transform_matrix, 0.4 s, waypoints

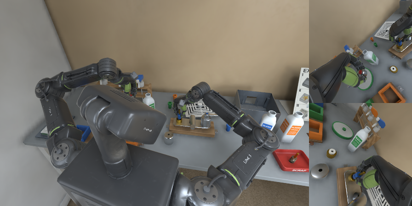R 508 -45 111, 1 -1 -100, 49 87 -1, 12, tips 15 32 124, 24 60 125, 6 59 125, -10 42 56, -22 42 51. L 407 180 253, 0 -1 -100, -100 0 0, 18, tips 16 -27 125, 24 -60 125, 7 -60 125, -10 -43 56, -22 -41 51. Base. Camera -156 -188 716, 72 32 -61, 36 -93 -5
right matrix: -0.872 0.490 0.006 0.508 0.490 0.872 -0.010 -0.045 -0.010 -0.006 -1.000 0.111; gripper: 0.012; thumb: 0.015 0.032 0.124; index: 0.024 0.060 0.125; middle: 0.006 0.059 0.125; ring: -0.010 0.042 0.056; little: -0.022 0.042 0.051
left matrix: -0.001 -1.000 -0.005 0.407 -1.000 0.001 -0.006 0.180 0.006 0.005 -1.000 0.253; gripper: 0.018; thumb: 0.016 -0.027 0.125; index: 0.024 -0.060 0.125; middle: 0.007 -0.060 0.125; ring: -0.010 -0.043 0.056; little: -0.022 -0.041 0.051
base: 0.000 0.000 0.000

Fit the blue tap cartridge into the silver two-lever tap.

right matrix: -0.872 0.490 -0.003 0.508 0.490 0.872 -0.014 -0.044 -0.004 -0.014 -1.000 0.102; gripper: 0.000; thumb: 0.016 0.043 0.121; index: 0.023 0.054 0.123; middle: 0.007 0.055 0.124; little: -0.021 0.042 0.051
left matrix: -0.001 -1.000 -0.005 0.407 -1.000 0.001 -0.005 0.180 0.005 0.005 -1.000 0.253; gripper: 0.003; thumb: 0.017 -0.045 0.120; index: 0.022 -0.051 0.122; middle: 0.006 -0.053 0.121; ring: -0.011 -0.043 0.056; little: -0.021 -0.041 0.051
